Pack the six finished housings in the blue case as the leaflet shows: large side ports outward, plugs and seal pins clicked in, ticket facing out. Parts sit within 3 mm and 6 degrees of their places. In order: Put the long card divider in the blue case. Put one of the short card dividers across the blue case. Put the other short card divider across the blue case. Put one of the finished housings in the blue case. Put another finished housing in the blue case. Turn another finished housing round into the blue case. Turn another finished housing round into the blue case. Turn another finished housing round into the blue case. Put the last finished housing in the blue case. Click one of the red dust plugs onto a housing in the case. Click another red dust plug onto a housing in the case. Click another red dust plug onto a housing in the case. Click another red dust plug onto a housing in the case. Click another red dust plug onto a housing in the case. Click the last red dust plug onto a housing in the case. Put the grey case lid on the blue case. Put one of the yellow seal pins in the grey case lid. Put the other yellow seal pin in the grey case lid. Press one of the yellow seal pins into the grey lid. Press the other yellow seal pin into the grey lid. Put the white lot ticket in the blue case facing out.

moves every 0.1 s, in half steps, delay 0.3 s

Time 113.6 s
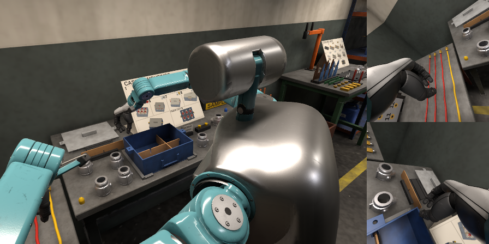C528 R435621463500600499413500550018t515530625i521563626m505563625e522571483 L419607342499600500590500456016t515469624i521438625m504438625e460567260

R449510493502536499500
R454516493502534499500
R461524494502530499500
R475530497503518501500
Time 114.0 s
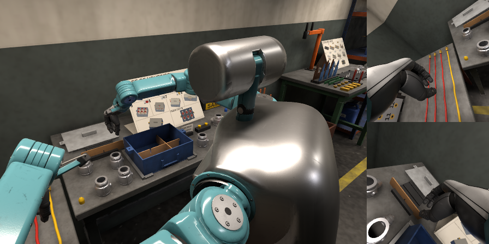C528 R425623462500600499430501571018t515530625i521563626m505563625e508572472 L419607342499600500590500456016t515469624i521438625m504438625e460567260

R488528498503508501500e488510481
R498518501e495500493
R500506500
hold
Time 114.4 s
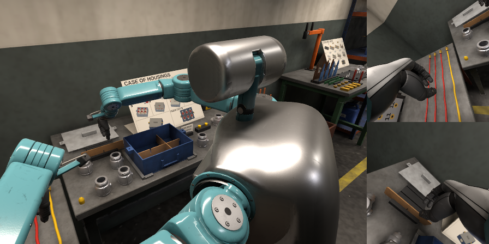C528 R418628461501600500443500582018t515530625i521563626m505563625e502575463 L419608342500600500590500456016t515469624i521438625m504438625e460567260

hold
hold
R500510500
R502520499498498501500
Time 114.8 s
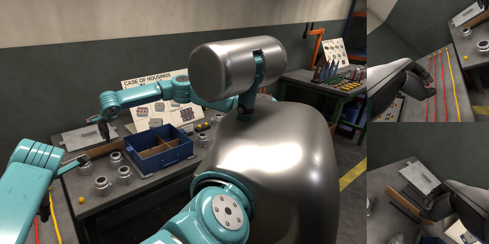C528 R418629461501600500444500583018t515530625i521563626m505563625e501575463 L419608342500600500590500456016t515469624i521438625m504438625e460567260

R502534499
R500540500501498502500t500505500i500497500m500497500
R500538500t500507500i500494500m500495500
R499526498t500507500
R500514500t500507500i500494500m500495500
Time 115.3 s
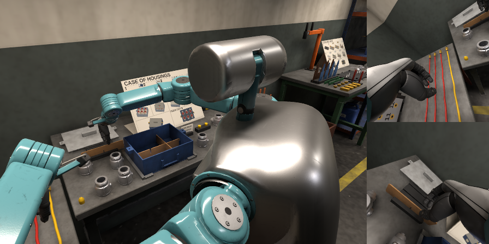C528 R418634461500600500443500582018t515530625i521563626m505563625e502578463 L419607342500600500590500456016t515469624i521438625m504438625e460567260

R500504500t500506500i500494500m500495500
Rt500506500i500494500m500495500
Ri500494500m500495500
Rt500504498i500496498m500499499
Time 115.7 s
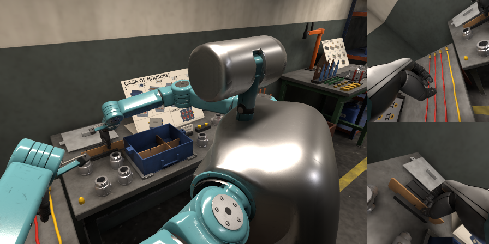C528 R418639461500600500443500582004t515538625i521557626m505557625e502580463 L419607342500600500590500456016t515469624i521438625m504438625e460567260

Rt501511496i499493497m500498498
Rt502517493i499491495m500497497
Rt502519493i499489496m500496498
Rt502517493m500495498
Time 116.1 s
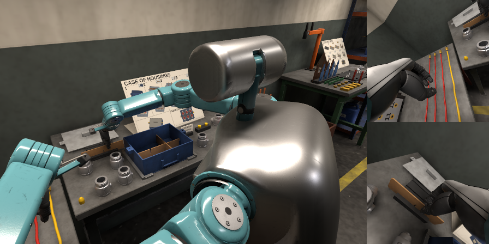C528 R418639461500600500443500582000t515539625i522553626m505554626e502580463 L419607342500600500590500456016t515469624i521438625m504438625e460567260

R500492500i499488496
R500480500i498488495
R500460500
R500438500
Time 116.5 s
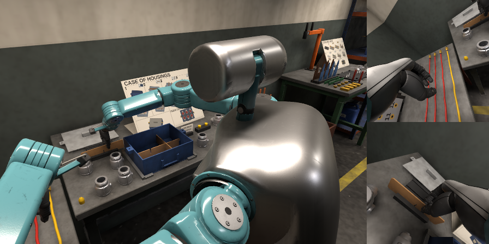C528 R418639461500600500443500582000t515541625i522554626m504555625e502580463 L419607342500600500590500456016t515469624i521438625m504438625e460567260

R508430499500492500500
R523438499500478500500
R534454499499466498500e545468551
R538468498499462498500e549474551
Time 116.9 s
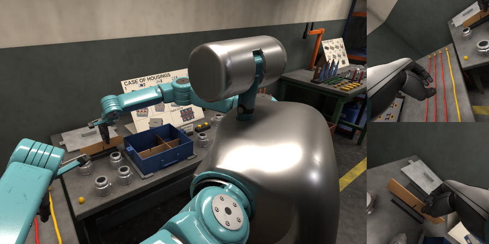C528 R418629461499600500442500582000t515541624i521553626m504554625e503575465 L419607342500600500590500456016t515469624i521438625m504438625e460567260

R540476497499460498500
R540480497498460501500
R538482498498460501500
R538484498499460498500
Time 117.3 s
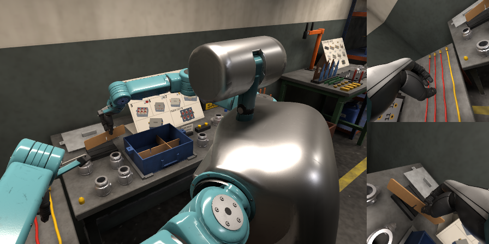C528 R424621460500600500427500568000t515541624i521553626m504554625e510570473 L419608342500600500590500456016t515469624i521438625m504438625e460568260

R538484498499462498500
R540486497500462500500
R540488497500460500500
R540488497499460498500
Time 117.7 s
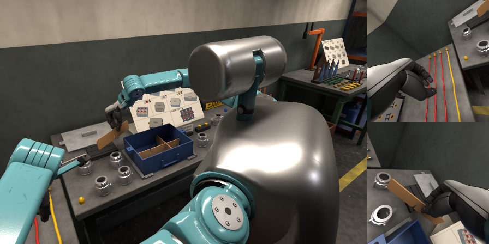C528 R432617460500600500410500544000t515541624i521553626m504554625e520569482 L419607342500600500590500456016t515469624i521438625m504438625e460568260

R538490498497462499500e543496521
R538490498497462499500
R540492497499460498500
R540494497499460498500
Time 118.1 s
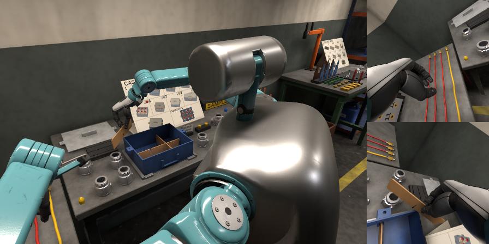C528 R440614459500600500401500517000t515541624i521553626m504554625e530570488 L419607342500600500590500456016t515469624i521438625m504438625e460568260

R538494498500460500500
R538494498500460500500
R540498497500460500500
R540500497499462498500
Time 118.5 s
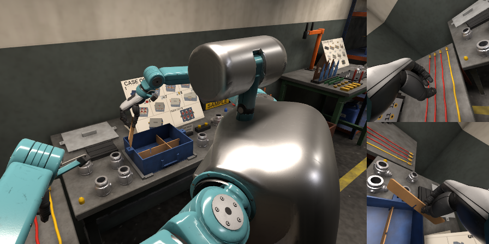C528 R450612458500600500401500485000t515541624i521553626m504554625e540571493 L419608342500600500590500456016t515469624i521438625m504438625e460567260

R538504498499462498500
R533510497499464498500
R525518498500474500500
R514526498500486500500
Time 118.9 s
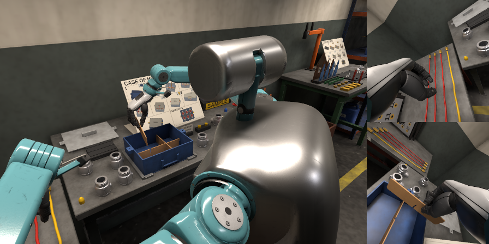C528 R457612458500600500408500461000t515541624i521553626m504554625e545573494 L419607342500600500590500456016t515469624i521438625m504438625e460567260

R506524500499494498500
hold
hold
hold
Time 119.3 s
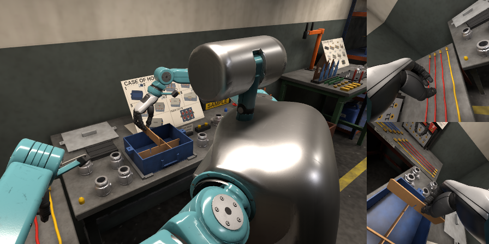C528 R463616457500600500418500443000t515541624i521553626m504554625e548576495 L419607342500600500590500456016t515469624i521438625m504438625e460567260

R502504499497502503500
R503506501496502506500
R503506501494504507500
R503506501494504507500
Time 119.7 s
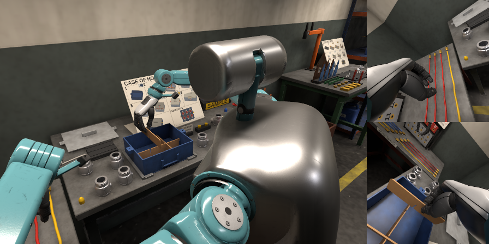C528 R463617457500600499418499443000t515541624i521553626m504554625e549577496 L419607342500600500590500456016t515469624i521438625m504438625e460567260

R502508499
R500510500
R500514500
R500518500
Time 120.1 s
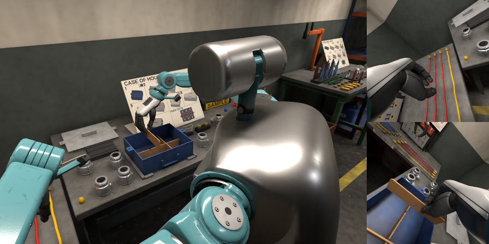C528 R463618457496600496417494445000t515541624i521553626m504554625e551578496 L419607342500600500590500456016t515469624i521438625m504438625e460567260

R500518500e500500500
R500516500
R500510500
hold
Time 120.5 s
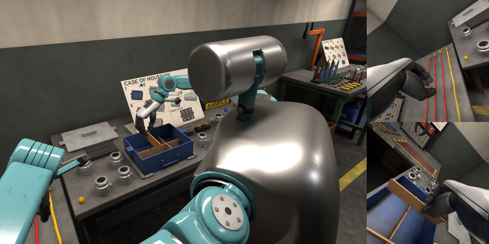C528 R463622457496600496417494445000t515541624i521553626m504554625e552579496 L419607342500600500590500456016t515469624i521438625m504438625e460567260

hold
hold
R500510500
R500520500498502501500
R501532502
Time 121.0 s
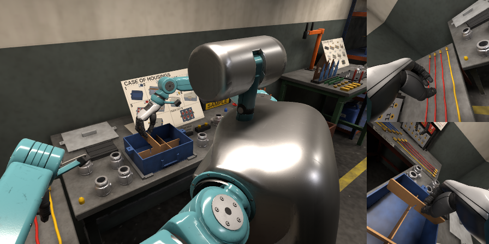C528 R463623457496600496417494445000t515541624i521553626m504554625e552579496 L419607342500600500590500456016t515469624i521438625m504438625e460567260

R501538502
R500540500
R500540500
R500540500
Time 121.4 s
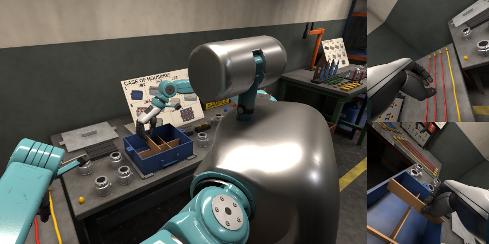C528 R463629457496600495416494446000t515541624i521553626m504554625e552582496 L419607342500600500590500456016t515469624i521438625m504438625e460567260

R500538500
R500532500
R500524500
R500514500
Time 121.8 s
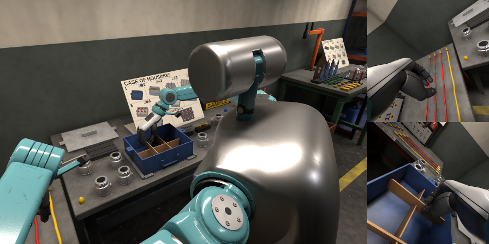C528 R463637457496600495416494446000t515541624i521553626m504554625e552585496 L419607342500600500590500456016t515469624i521438625m504438625e460567260

hold
hold
hold
R500502500t501508498i500494498m500498499
R500500500t500499500i500499500m500499500
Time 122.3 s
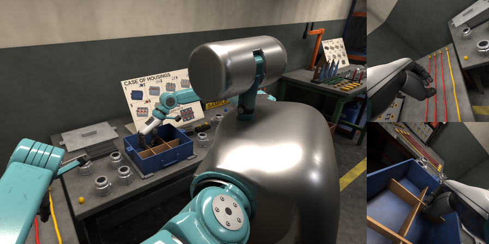C528 R463640457495600495416493446000t515541624i521553626m504554625e552586496 L419607342500600500590500456016t515469624i521438625m504438625e460567260

Ri500501500m500501500
R500500500t500499500i500502500m500502500
Rt500499500i500503500m500503500
R500496500t500498500i500503500m500503500
R500484500t500492499i500508499m500507500
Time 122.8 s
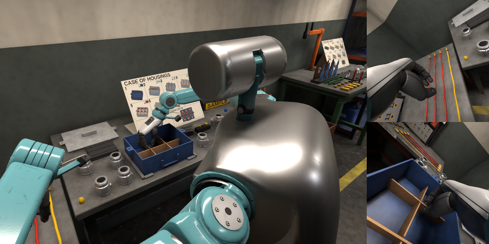C528 R463640457496600495416493446001t514539625i521554626m504555625e552586496 L419608342500600500590500456016t515469624i521438625m504438625e460567260

R499468498498502501500t501498500i500501500m500501500e505482502
R497454497500510500500t501494500i500505500m500505500
R490448496499520498500t501491500i500508500m500509500
R483456490499530498500t500485500i500514500m500515500
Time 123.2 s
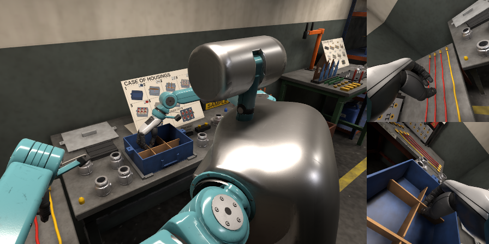C528 R463639457496600495416493446007t514537625i521558626m504559625e552586496 L419607342500600500590500456016t515469624i521438625m504438625e460567260

R479468487499536498500t500482500i500518500m500518500
R478478488499538498500t500483500i500517500m500516500
R478482488499540498500m500510500
R478486488498540496500m500504500
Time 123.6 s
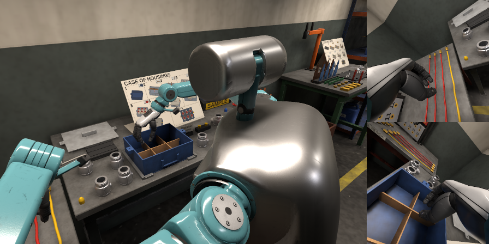C528 R461628456496600495408494461031t515524625i521569626m504571625e550580496 L419607342500600500590500456016t515469624i521438625m504438625e460567260

R478486488500540496500
R479488485501540497500
R479490485499540498500e463484489
R478490488499538498500
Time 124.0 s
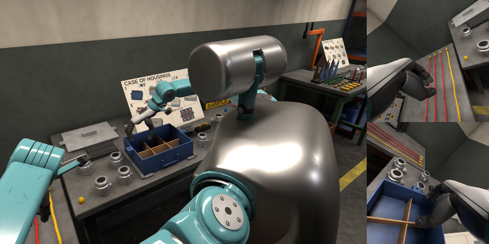C528 R456625453497600495401496488058t515511625i521583626m504583625e544578494 L419607342500600500590500456016t515469624i521438625m504438625e460567260

R478492488499538498500
R478492488501540497500
R479494487501540497500
R477494486501540497500
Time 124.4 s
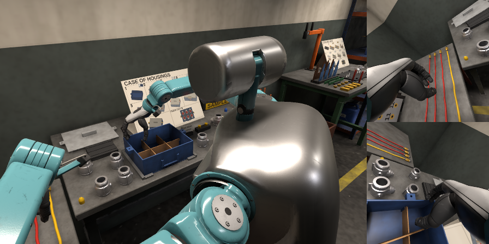C528 R451623450497600496401498516058t515510625i521583626m504583625e535575491 L419607342500600500590500456016t515469624i521438625m504438625e460568260

R478496488500540500500
R479496487500538500500
R479496487501538497500
R477496486501540497500e449488460
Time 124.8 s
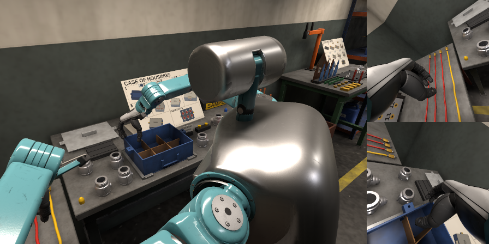C528 R447621448498600497409499541058t515510625i521583626m504583625e527574487 L419607342499600500590500456016t515469624i521438625m504438625e460568260

R477498486501540497500e450490458
R478500488502538499500e455492458
R479502487502538499500
R479502487502538499500
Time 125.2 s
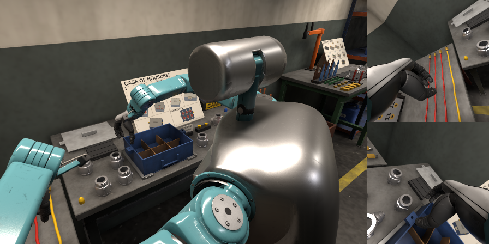C528 R442620445498600498427500568058t515510625i521583626m504583625e514572478 L419607342499600500590500456016t515469624i521438625m504438625e460567260

R479504485501540497500
R478504488501540497500
R478506488500538500500
R479510487500534500500e470494452
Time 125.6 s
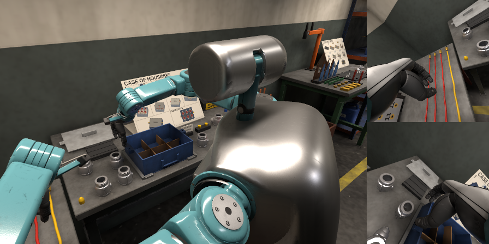C528 R438621443499600499446500584058t515510625i521583626m504583625e508572471 L419607342500600500590500456016t515469624i521438625m504438625e460567260

R483514490502532499500e471490451
R489520494502522499500e482498466
R494526496500510500500
R497518499
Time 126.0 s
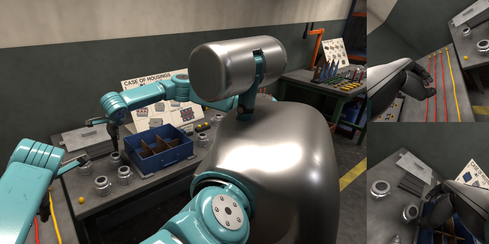C528 R433622440500600499474501596058t515510625i521583626m504583625e498572457 L419607342500600500590500456016t515469624i521438625m504438625e460567260

hold
R500500500
hold
hold
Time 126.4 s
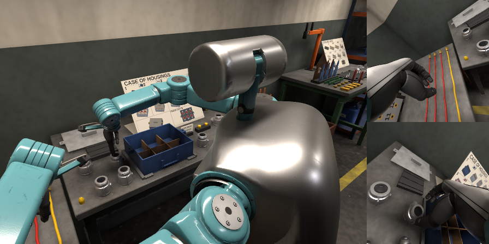C528 R432626439500600499481501598058t515510625i521583626m504583625e497573455 L419607342499600500590500456016t515469624i521438625m504438625e460567260

R500510500
R502522499502500499500
R503536501
R502542499t500504500i500497500m500497500
R502538499t500506500i500495500m500495500
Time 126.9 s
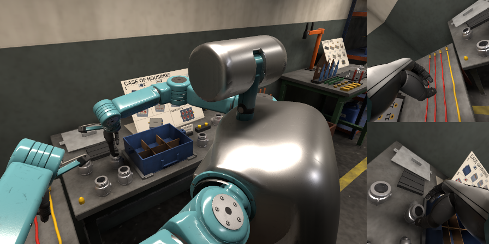C528 R432628439500600500481500598058t515510625i521583626m504583625e497575455 L419607342500600500590500456016t515469624i521438625m504438625e460567260

R500528500t500506500m500495500
R500514500501500502500t500505500i500495500m500495500
Rt500504500i500495500m500495500
Rt500504500i500495500m500495500
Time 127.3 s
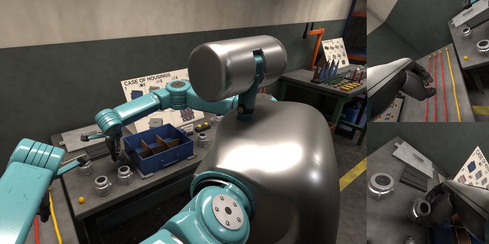C528 R432636439500600500481500598050t515515625i521579626m504579625e497579455 L419607342500600500590500456016t515469624i521438625m504438625e460567260

Rt500504500i500495500m500495500
Rt500504500i500495500m500495500
Rt500501500i500499500m500499500
Rt500510498i500494499m500498499
